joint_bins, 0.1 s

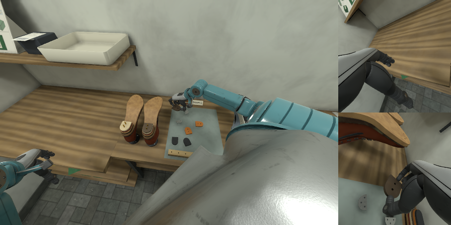R joints -1 56 -1 103 56 -53 -1, 439 -424 97, 0 -1 -100, 98 21 0, 29, tips 16 17 107, 16 78 108, 6 44 63. L joints 25 9 -15 120 4 -101 17, 482 183 187, 0 0 -100, -100 0 0, 96, tips 15 12 123, 21 -106 124, 4 -106 125. Torso joints 357. Base. Head -42 49. Camera 109 -52 628, 48 -44 -76, -67 -74 0

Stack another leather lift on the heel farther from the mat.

129 127 132 150 112 107 161 37 128 128 128 128 128 128 128 128 128 128 128 128 128 128 128 128 255 128 128 128 128 128 128 128 128 128 128 128 128 128 128 128
